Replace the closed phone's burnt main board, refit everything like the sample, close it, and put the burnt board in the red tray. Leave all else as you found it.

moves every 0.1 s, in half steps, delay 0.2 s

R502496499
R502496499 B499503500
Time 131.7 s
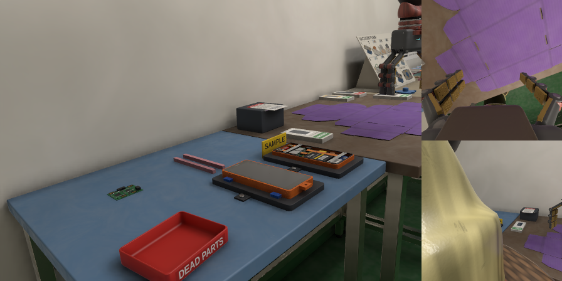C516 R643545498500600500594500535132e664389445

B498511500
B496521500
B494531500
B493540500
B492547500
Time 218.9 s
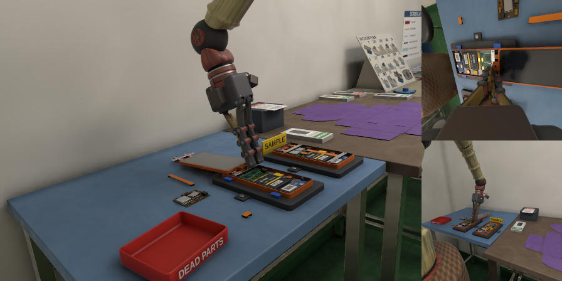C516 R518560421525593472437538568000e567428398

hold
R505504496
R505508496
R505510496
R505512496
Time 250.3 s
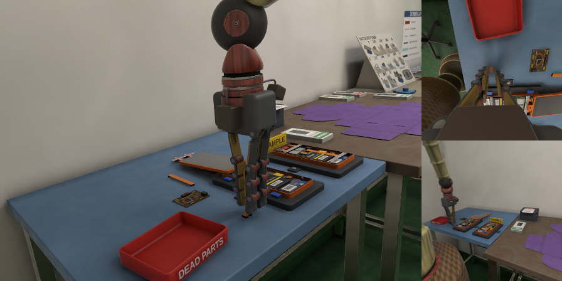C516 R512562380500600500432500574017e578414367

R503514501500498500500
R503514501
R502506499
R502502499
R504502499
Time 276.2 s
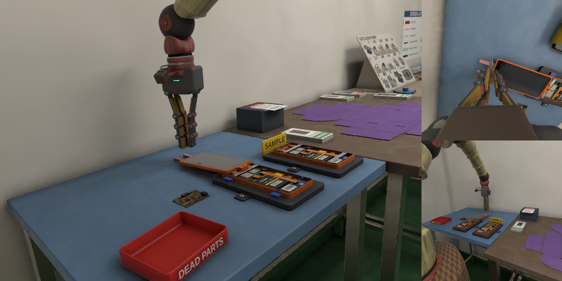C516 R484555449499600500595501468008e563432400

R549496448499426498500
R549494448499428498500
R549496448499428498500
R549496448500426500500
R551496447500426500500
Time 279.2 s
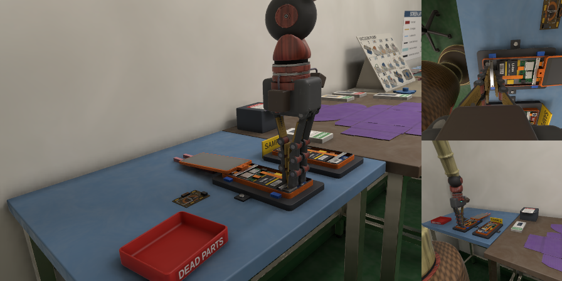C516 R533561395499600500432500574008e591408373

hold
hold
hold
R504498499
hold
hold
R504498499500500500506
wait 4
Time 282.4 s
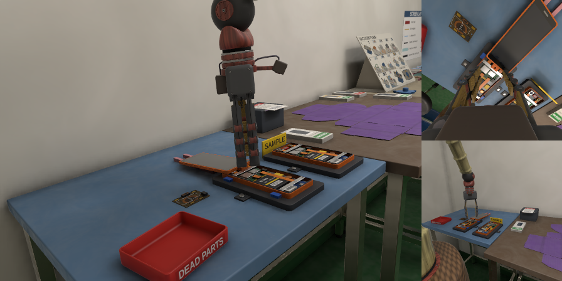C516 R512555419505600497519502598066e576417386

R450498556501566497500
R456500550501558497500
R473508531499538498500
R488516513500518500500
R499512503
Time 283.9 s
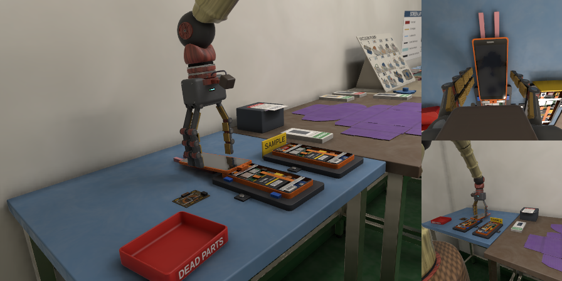C516 R497561435505600494574500567094e565429396

hold
R502496499500500500460
R504496499500500500460
R504496499500500500460
hold
R502496499500500500460
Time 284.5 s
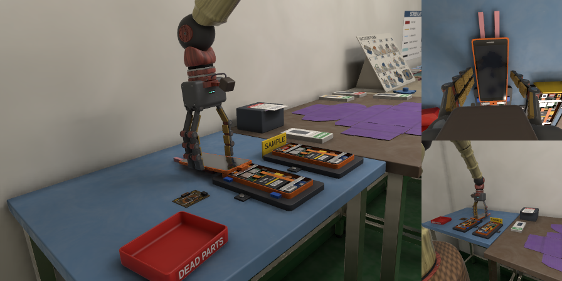C516 R497562435505600494574500567094e565430397

R502496499500500500460
R502496499500500500490
R502496499500500500490
R502496499500500500490
hold
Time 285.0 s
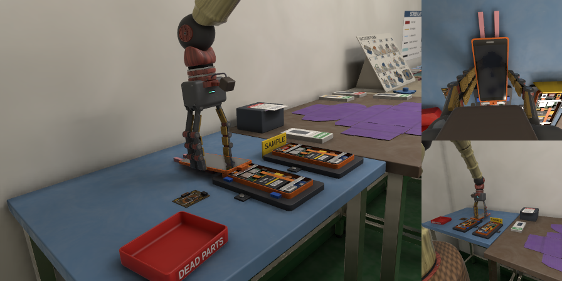C516 R497562435505600494574500567081e565430397

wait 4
R504492499
R504486499
R502476499
R505470496
R518470481501500502500
R535474462503500501500
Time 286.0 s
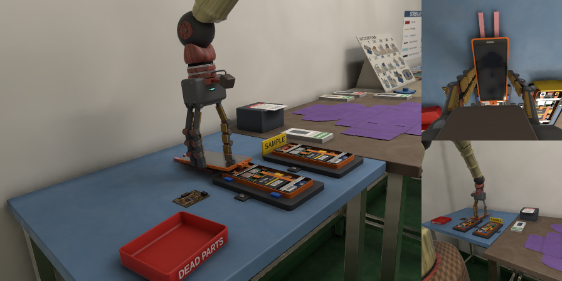C516 R497559435505600494574500567081e567428396

R552482443503500503500
R563490433503498503500
R568494431503500503500
R567494431503500501500
R564496435503500501500
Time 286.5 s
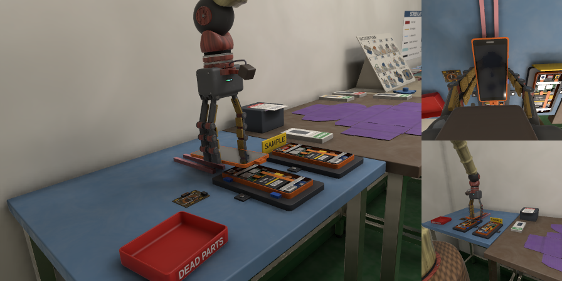C516 R509555422502600497574500568081e578416385

R555498442503500501500
R536506459
R520514480
R508510493
hold
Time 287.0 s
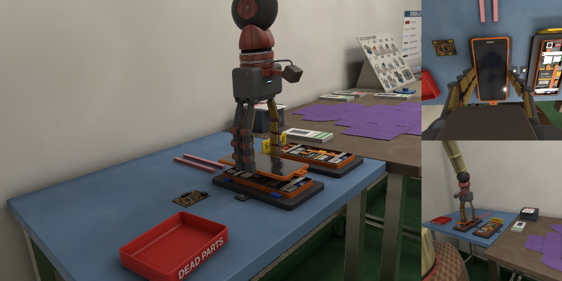C516 R522557408501600500574500567081e585411378

hold
R504496499501500502500
hold
R504500499
R503506497
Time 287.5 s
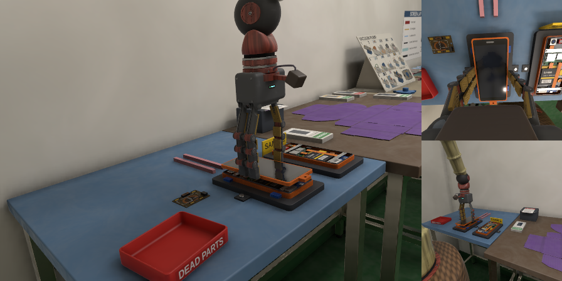C516 R523558407500600500574500567081e586411378

R503510497501500502500
R503506497
R504502499
R502500499
R502500499
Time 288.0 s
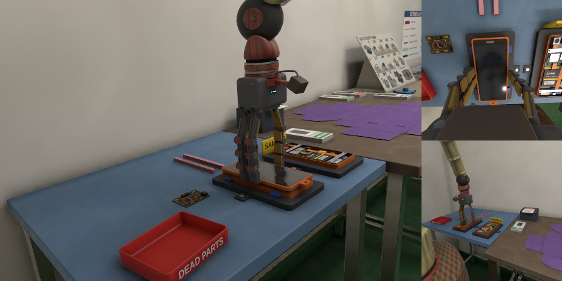C516 R523560407500600500574500567081e585412379

hold
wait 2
R502498499500500500510
R502498499500500500509
hold
hold
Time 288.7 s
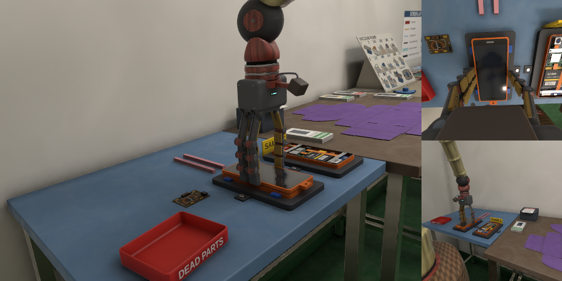C516 R523561407500600500574500567081e584412379

hold
hold
hold
hold
R504490499
R504478499
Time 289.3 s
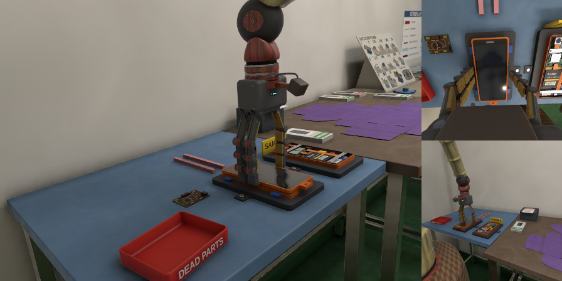C516 R523561407500600500574500567090e584412379

R502474499500500500460
R502480499500500500460
R500488500500500500460
hold
hold
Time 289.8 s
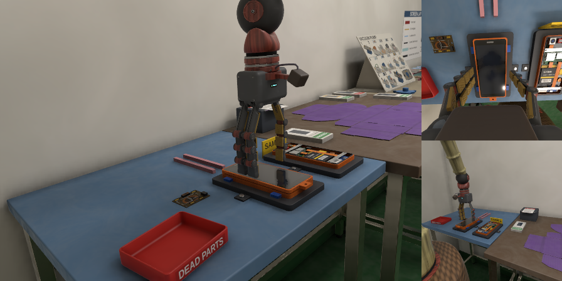C516 R523557407500600500574500567090e586410378

R504496499500500500460
R504500499500500500463
R504506499
R502510499
R502506499
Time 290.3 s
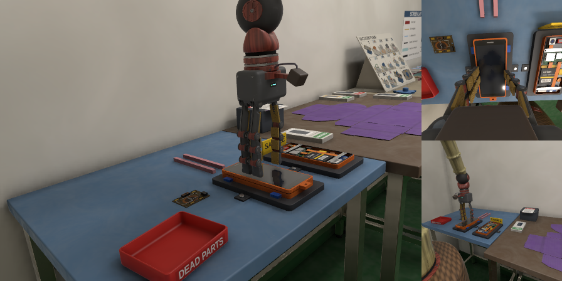C516 R523558407500600500574500567054e586411378

R502502499
hold
hold
R504506499
R504510499
R504512499
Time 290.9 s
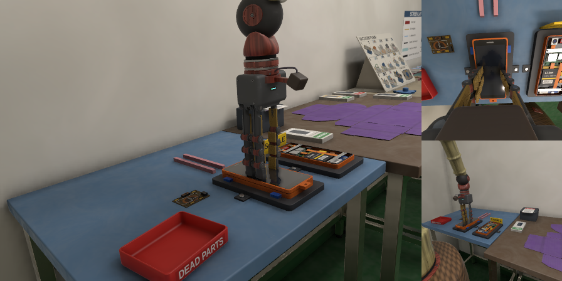C516 R523559407500600500574500567044e585411378

R504516499
R503520497
R503524497
R502522499
hold
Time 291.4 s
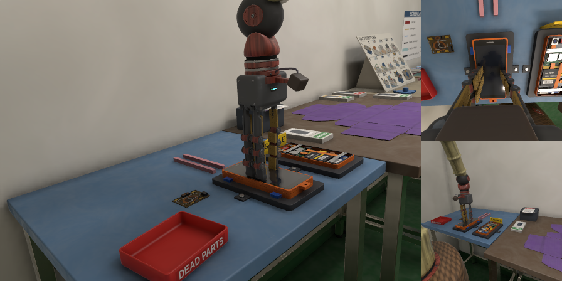C516 R523559407500600500574500567044e585412379

R502516499
R502510499
R502504499
R502500499
R502498499
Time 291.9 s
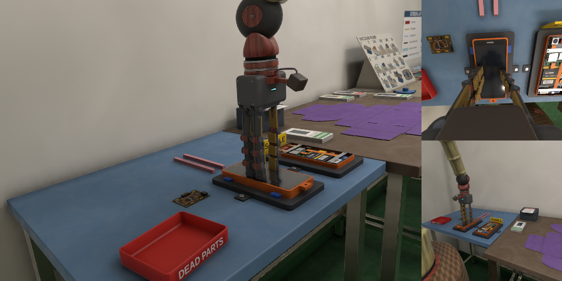C516 R523559407500600500574500567044e585412379

hold
hold
R501482497
R495468498500504500490
R481470494502526499474
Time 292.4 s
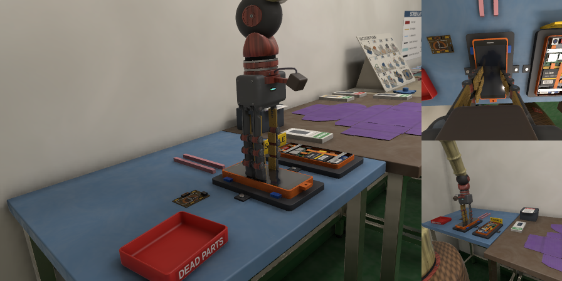C516 R523559407500600500574500567043e586411378

R467486491502548499500
R455494488499562498500
R451498488499568498500
R450498486499568498500
R450498486500570500500
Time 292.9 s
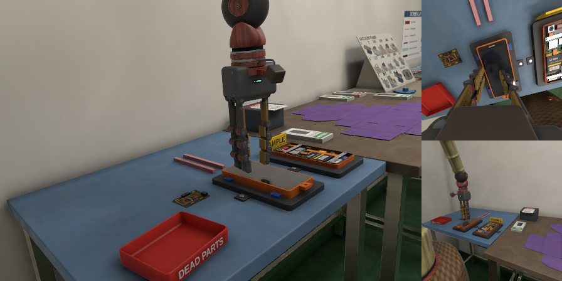C516 R514554405501600500594499535032e581413377

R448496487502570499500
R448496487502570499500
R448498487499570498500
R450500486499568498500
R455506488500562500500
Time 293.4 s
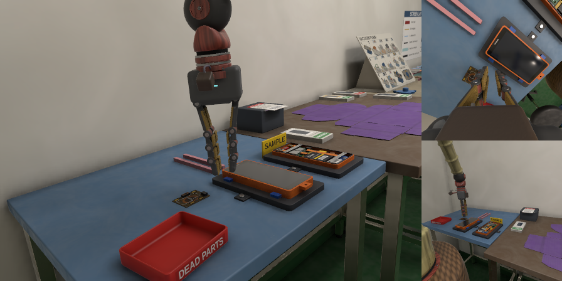C516 R499554402503600499595497470017e571418377

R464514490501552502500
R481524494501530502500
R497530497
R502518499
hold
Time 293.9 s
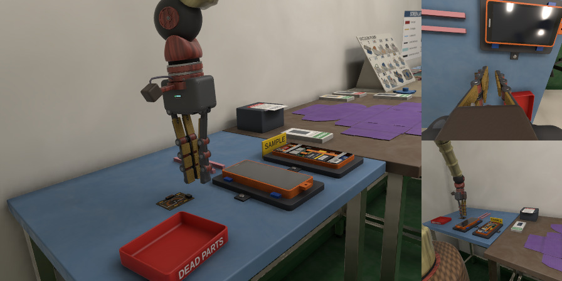C516 R490559399504600497574496432017e564424377

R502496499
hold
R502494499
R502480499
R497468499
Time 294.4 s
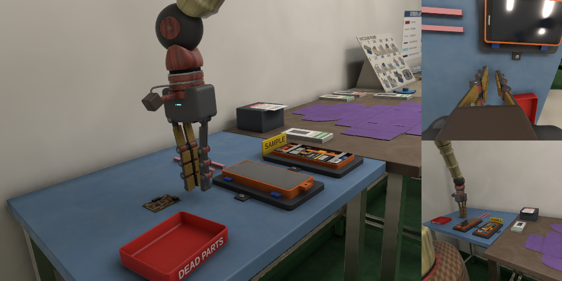C516 R490561399503600497574496433017e564424378

R475466494
R451474488500498500500
R438496486
R440514488500498500500
R467526491
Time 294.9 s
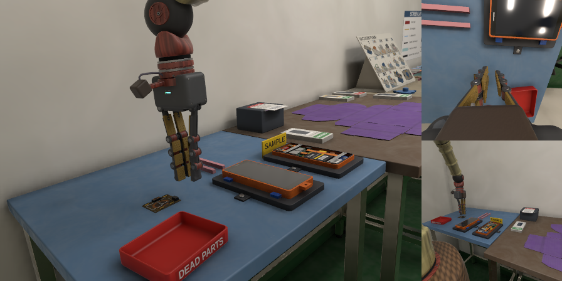C516 R482555398503600498574496433017e560426376

R492526496
R504514501
hold
hold
hold
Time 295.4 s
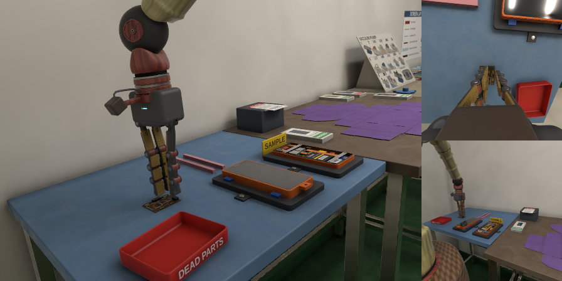C516 R475561397503600497575496434017e556431377

R504508499
R504518499
R504518499
R502508499
R502504499
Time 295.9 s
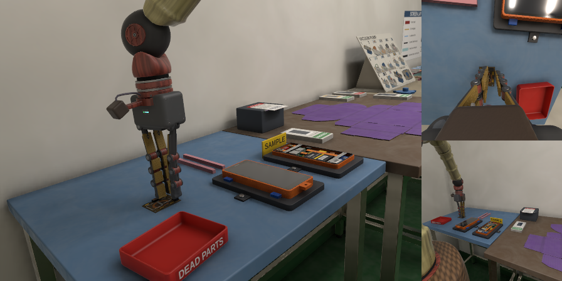C516 R476564397503600497575496434017e555433377

R502504499
hold
hold
R503502497499500498489
hold
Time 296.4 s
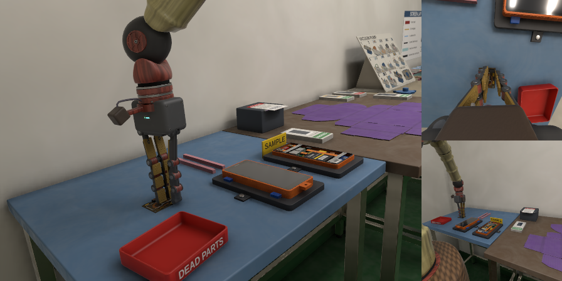C516 R475565397503600498575496434017e554433377

hold
hold
hold
R504502499
hold
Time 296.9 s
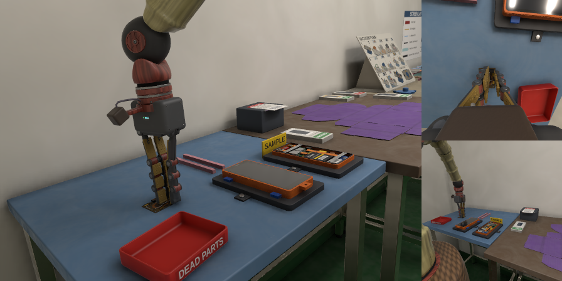C516 R475565397503600497575496434012e554433377

hold
hold
hold
R504488499
R505474496
R504452488
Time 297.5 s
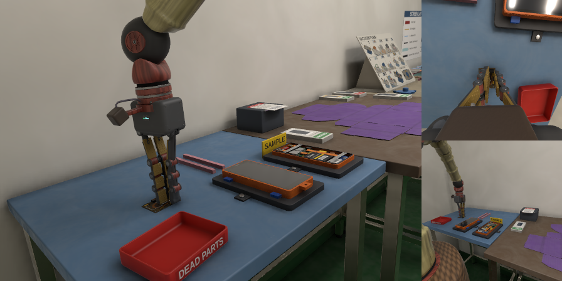C516 R475565397504600497575495434011e554433377

R509442473500498500500
R517458441500494500500
R523484411500494500500
R525498398500494500500
R525498399500494500500
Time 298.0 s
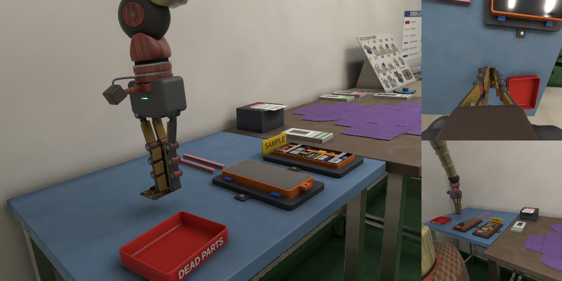C516 R478556385503600498577496436011e560426370

R525496406500494500500
R524496413498494501500
R518496432498496501500
R513498455498496501500
R509498478
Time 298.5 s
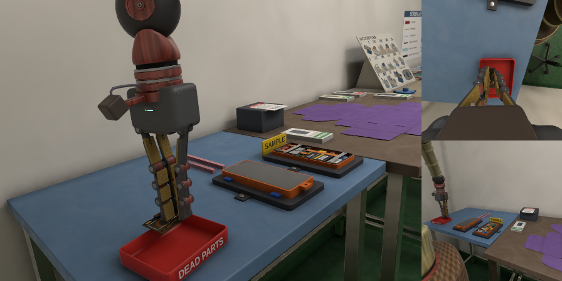C516 R484556361503600499580497440011e564422358

hold
hold
hold
R502508493
R502522489
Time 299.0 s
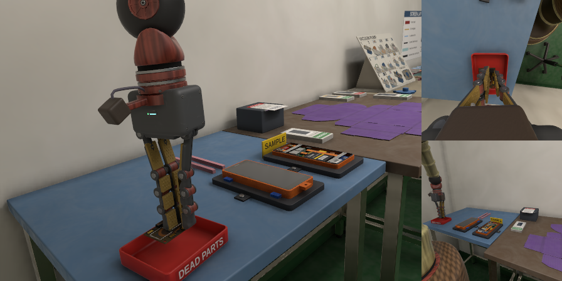C516 R485556358503600498581496441011e564421357

R503530490
R503528497
R504518501
R503508501
R502502499
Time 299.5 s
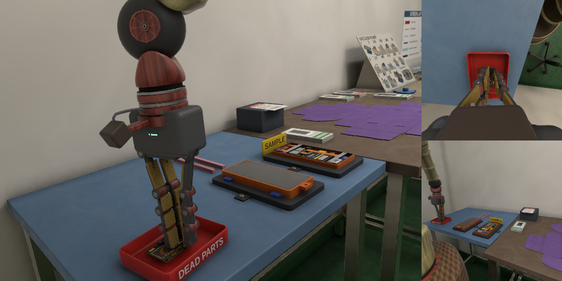C516 R485563356503600498581496441011e561425357

R502502499
R502500499
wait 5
R502498499500500500510
R502498499500500500509
hold
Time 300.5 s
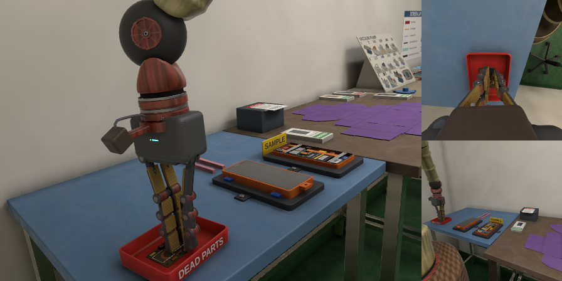C516 R485564357503600498581496441011e560425357

R504498499
hold
hold
R502498499
R502486499
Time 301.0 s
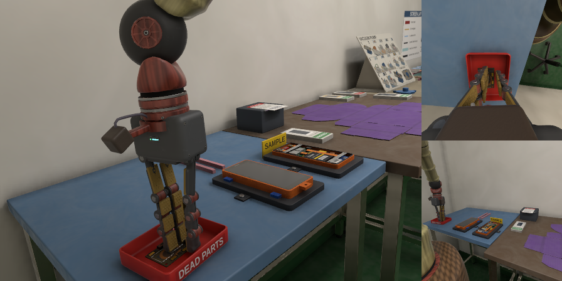C516 R485564357503600498581496441020e560425357

R502468499502500499540
R502444499501500502540
R501426497500500500540
R504416499500500500540
R502416499500500500540
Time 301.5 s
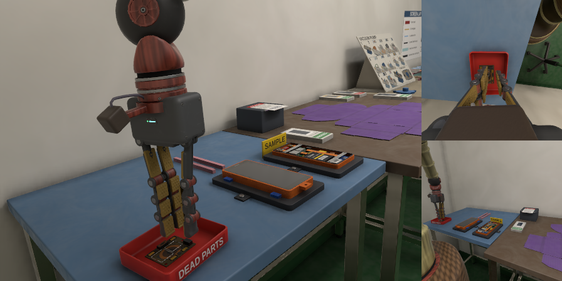C516 R485554357503600498581497441020e565420357

R502432499500500500540
R500454500499500498538
R499476498
hold
hold
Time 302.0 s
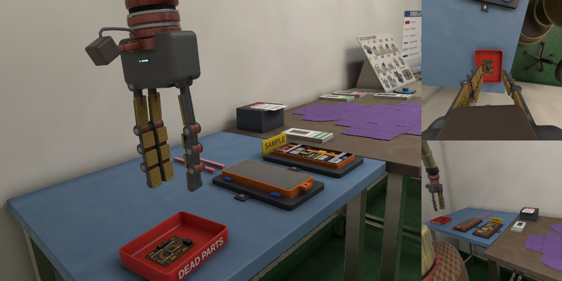C516 R485539357503600498581496441058e571415357

R504496499
hold
hold
hold
hold
